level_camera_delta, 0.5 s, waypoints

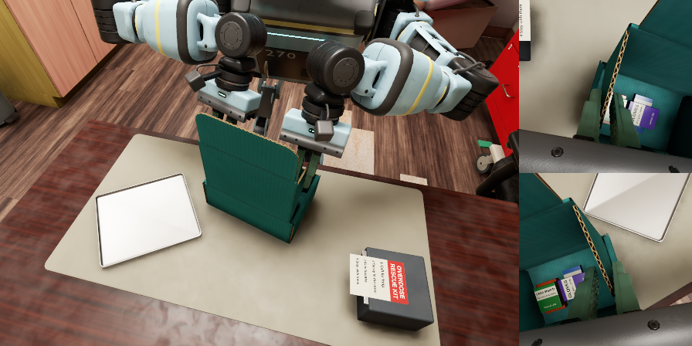R -67 456 435, -22 92 -32, -82 0 57, 17. L 95 458 346, -14 92 -36, -92 1 39, 12. Base. Camera 626, 2 79 62, 100 -3 0

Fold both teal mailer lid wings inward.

R511517519472501515493 L509517518472499514493
